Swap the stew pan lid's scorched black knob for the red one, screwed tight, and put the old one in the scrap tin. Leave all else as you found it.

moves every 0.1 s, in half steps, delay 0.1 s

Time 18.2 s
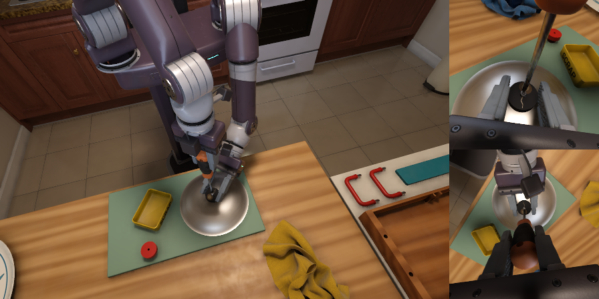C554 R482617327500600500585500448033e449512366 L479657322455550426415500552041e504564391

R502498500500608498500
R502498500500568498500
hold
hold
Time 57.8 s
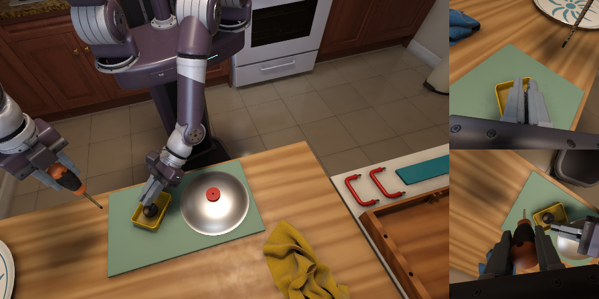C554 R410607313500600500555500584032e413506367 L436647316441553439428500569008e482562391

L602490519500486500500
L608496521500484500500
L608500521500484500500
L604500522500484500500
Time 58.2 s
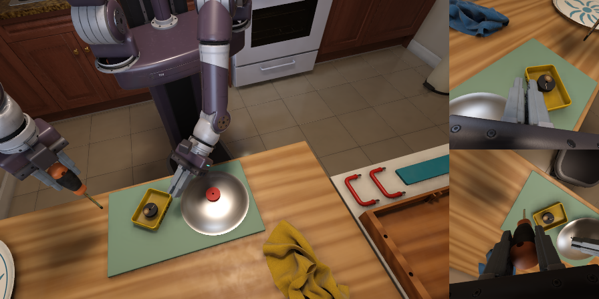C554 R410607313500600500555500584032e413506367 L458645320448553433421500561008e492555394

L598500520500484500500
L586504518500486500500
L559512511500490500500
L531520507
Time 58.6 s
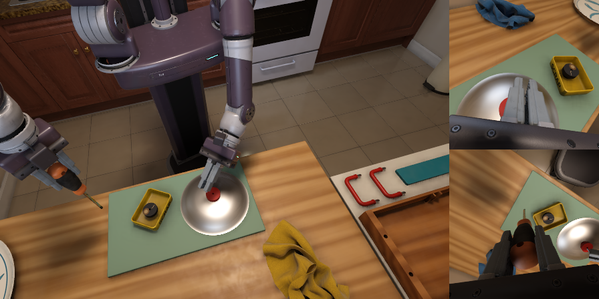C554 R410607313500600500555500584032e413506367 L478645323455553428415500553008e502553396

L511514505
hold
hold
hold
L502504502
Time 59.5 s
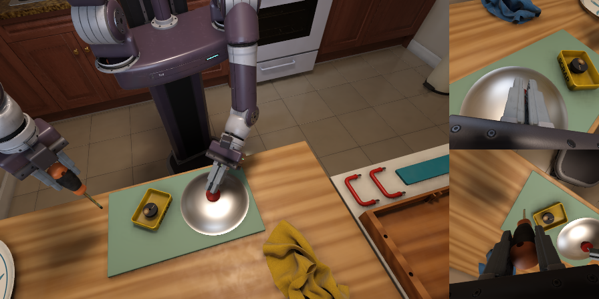C554 R410607313500600500555500584032e413506367 L480650324456553428415500552008e504557396

L501512504
L502510502
L502508502
hold
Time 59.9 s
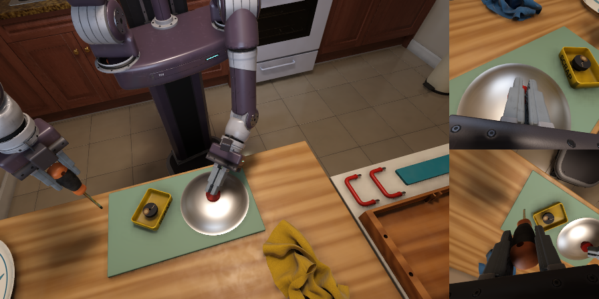C554 R410607313500600500555500584032e413506367 L480652323456553428415500552008e504559395

hold
hold
L502498502500500500540
L502498502500500500540
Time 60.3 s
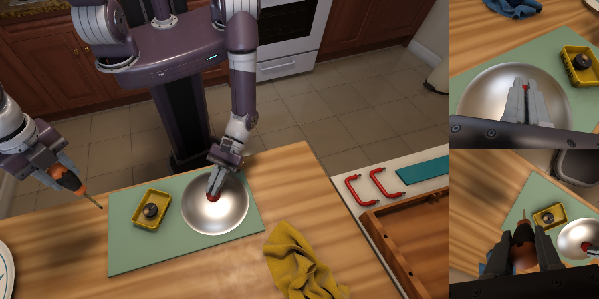C554 R410607313500600500555500584032e413506367 L480653324456553428414500552008e504560395

L500498502500500500540
hold
hold
hold
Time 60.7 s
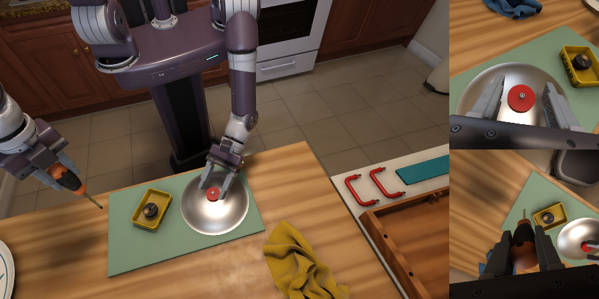C554 R410607313500600500555500584032e413506367 L480653323456553428414500552056e504560395

R513498505500490500500
R535498510500474500500
R564496515500454500500
R594494520500430500500
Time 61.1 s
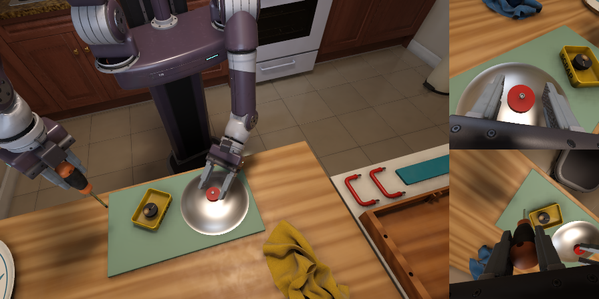C554 R415607314500600500543500590032e415505367 L480653323456553428414500552056e504560395

R612494524500414498500 L502500502498500500500
R615492524500408498500 L502506502498500502500
R615492524500404498500 L500512502495500503500
R615494524500402498500 L498514500495500503500
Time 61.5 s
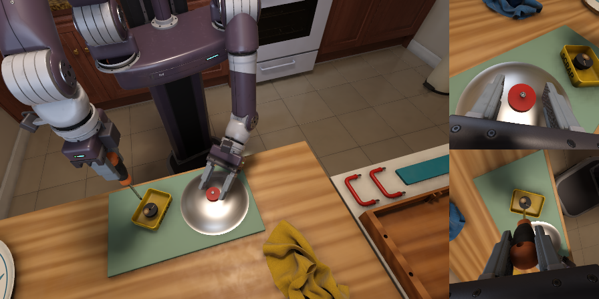C554 R438606318499600500480500598032e424504369 L480654323456552427414500552056e504561395

R612496524500404498500 L498512502496500501500
R606496522498404498500 L500504502
R600498521498402498500 L502500502500500500460
R592504519500402498500 L502498502500500500460
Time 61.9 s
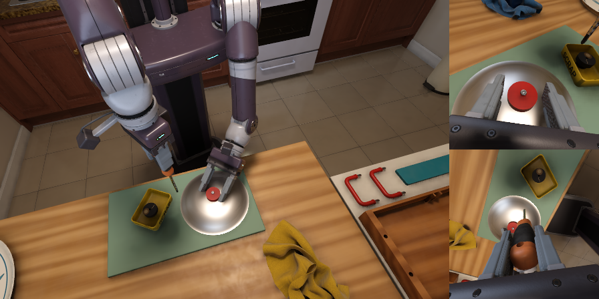C554 R462606322499600500420500560032e434506371 L480657323455550426414500552056e504565394

R584512519500402498500 L500498502500500500460
R572520517500404498500 L500498502500500500490
R555526513500412498500 L500498502500500500490
R535530508500424498500 L500498502500500500490
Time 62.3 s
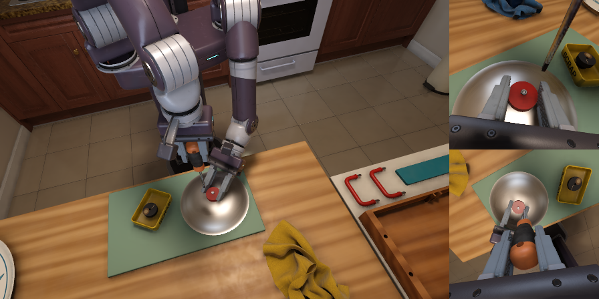C554 R479610325500600500400500491032e444510369 L480657323455550426414500552040e504565394

R517528506498442498500
R507522504498462500500
R502512502500480500500
hold
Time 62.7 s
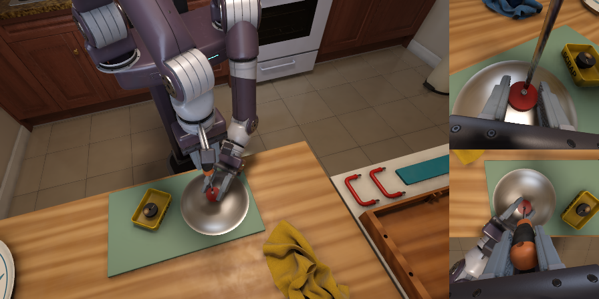C554 R482615326500600500411500455032e448513368 L480657323455550426414500552040e504565394

hold
hold
R500508502
R498518502500508500500
R496514501500546500500
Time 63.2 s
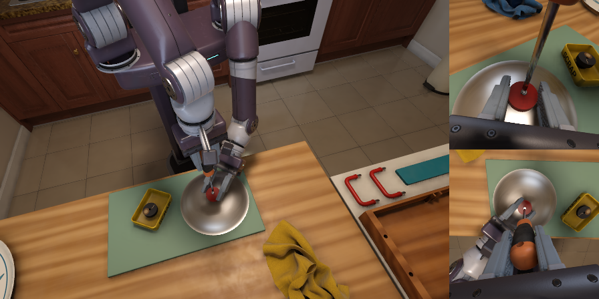C554 R482617326500600500412500453032e448514367 L480657323455550426414500552040e504565394

R496504501500588500500
R496502501500608500500
R495502503500612500500
R495502503500612500500
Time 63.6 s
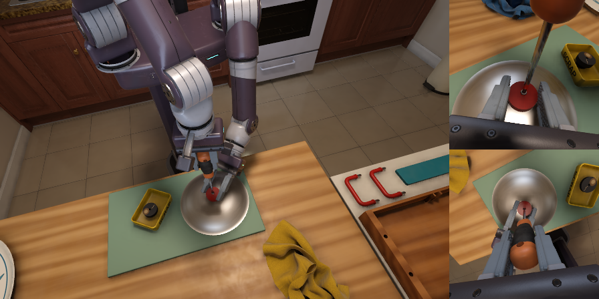C554 R482618326500600500400500506032e448515366 L480657323455550426414500552040e504565394

R497502503500612500500
R497502503500612500500
R497502505500612500500
R497502505500612500500
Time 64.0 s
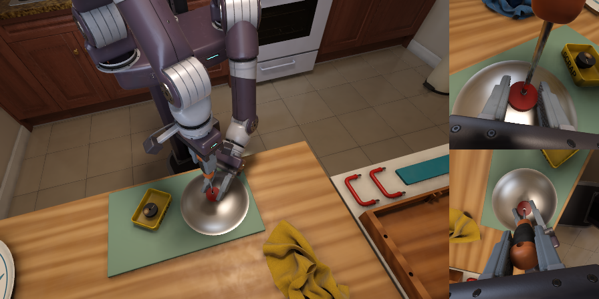C554 R481618326500600500438500578032e448514366 L480657323455550426414500552040e504565394

R499502506500612500500
R499502504500612500500
R501502504500612500500
R501502504500612500500
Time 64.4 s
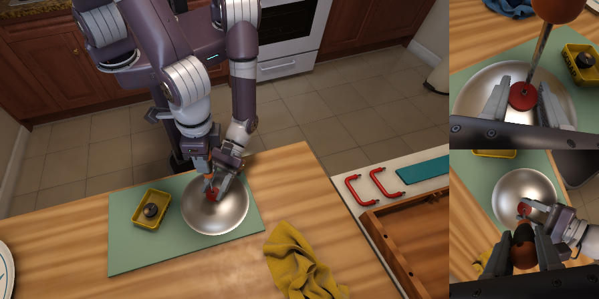C554 R481618327500600500517500599032e448514367 L480657323455550426414500552040e504565394

R501502504500612500500
R501502504500612500500
R501502504500612500500
R502502502500612500500
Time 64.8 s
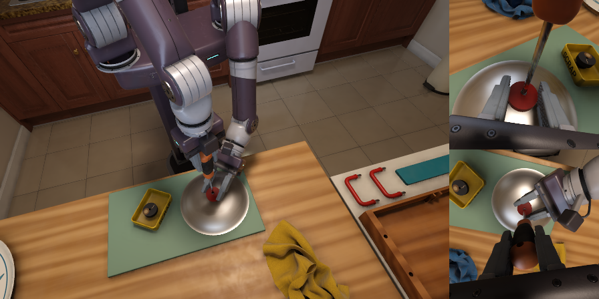C554 R481618327500600501585500553032e448514367 L480657323455550426414500552040e504565394

R503502503500612500500
R502502502500610500500
R502502500500610500500
R502502500500612500500
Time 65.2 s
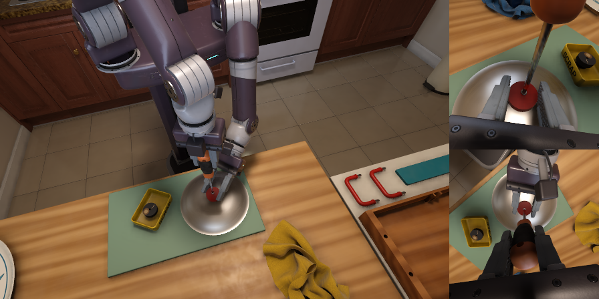C554 R482618328500600501596500473032e449514367 L480657323455550426414500552040e504565394

R502502500500612500500
R500502500500612500500
R500502498500612500500
R500502498500612500500
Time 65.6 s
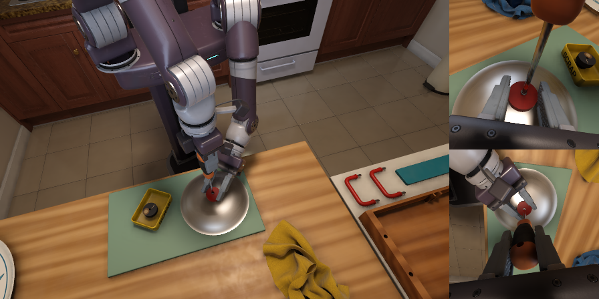C554 R483618327500600501545500411032e449515367 L480657323455550426414500552040e504565394

R498502498500612500500
R498502500500612500500
R498500500500596500500
R498492502498518500500
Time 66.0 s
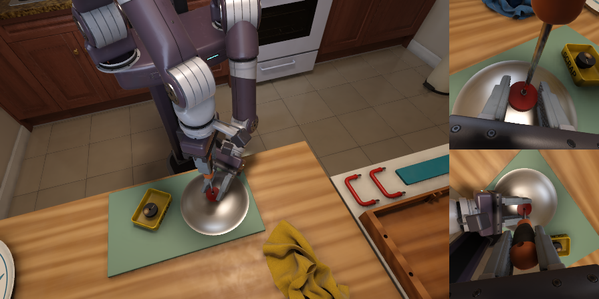C554 R483618326500600501463501407032e449515366 L480657323455550426414500552040e504565394

R499486504498432500500
R501486506498394500500 L499500504
R500492508500386500500 L500502502
R499496506500384502500
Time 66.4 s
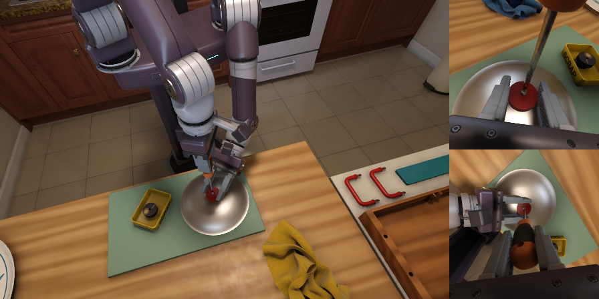C554 R483617326501600500490500401032e448514367 L480657323455550426414500552040e504565394

R497498503500386502500
R497500503500386500500
R497498505500384500500
R497498503500384500500
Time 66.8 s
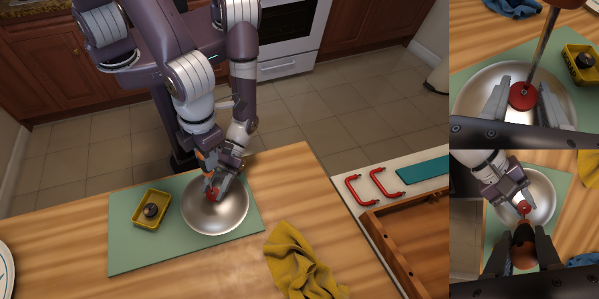C554 R482617327500600500570500428032e448514368 L480657323455550426414500552040e504565394

R495498503500384500500
R496498501500386500500
R496498501498386500500
R496498501498384500500
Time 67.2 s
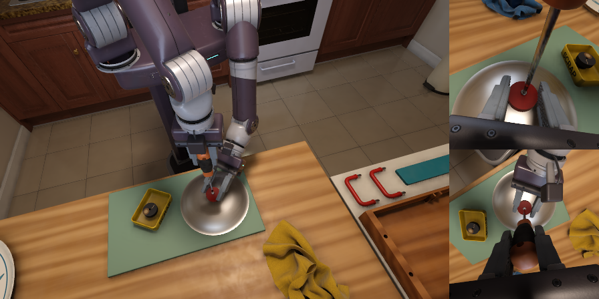C554 R482616328500600500600500507032e448513368 L480657323455550426414500552040e504565394

R496498499500384502500
R497498497500384502500
R498498498498384500500
R498498500498386500500
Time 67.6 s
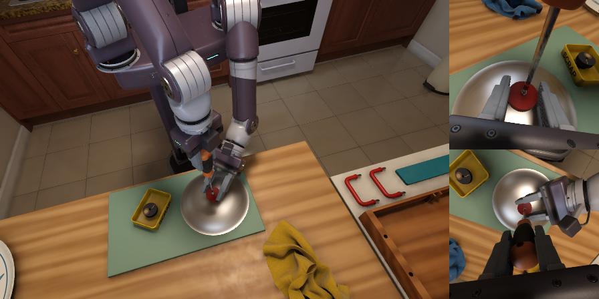C554 R481617327500600500558500581032e448514368 L480657323455550426414500552040e504565394

R498498500498386502500
R500498498500384500500
R503498497500384500500
R503498497498384500500
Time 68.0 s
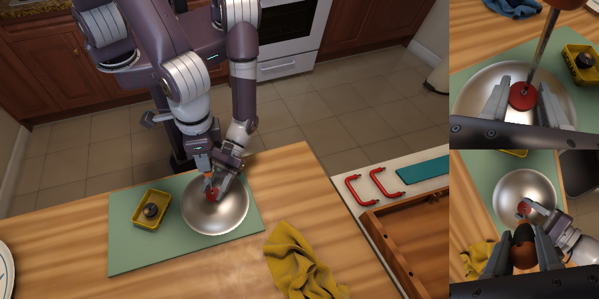C554 R481617327500600500475500597032e447514367 L480657323455550426414500552040e504565394

R502498498498392500500
R500498502500434500500
R500498502500476500500
hold
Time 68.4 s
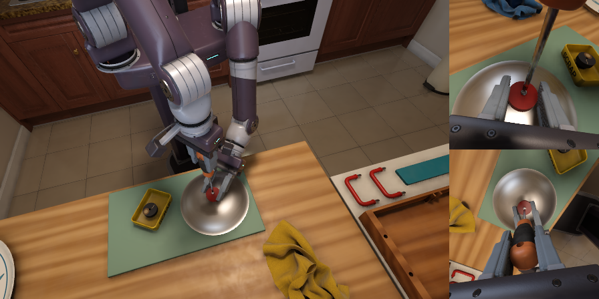C554 R481617326500600500418500557032e448514367 L480657323455550426414500552040e504565394

hold
R500506502
R498512502500508500500
R498510502500548500500
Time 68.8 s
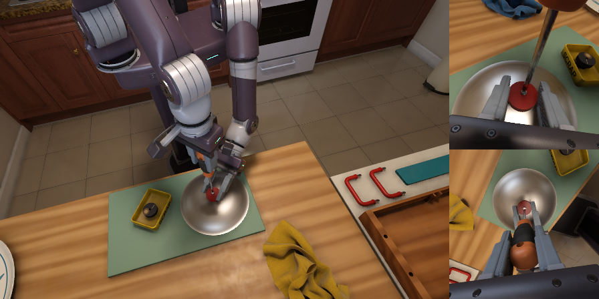C554 R481617326500600500417500555032e448514367 L480657323455550426414500552040e504565394

R497502503500592500500
R497500505500612500500
R497500505500616500500
R499500504500616500500
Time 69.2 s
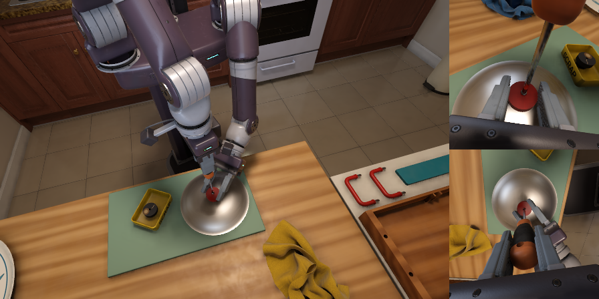C554 R481618326500600500460500592032e448515367 L480657323455550426414500552040e504565394

R499500504500616500500
R501500504500614500500
R501500504500614500500
R501500504500616500500
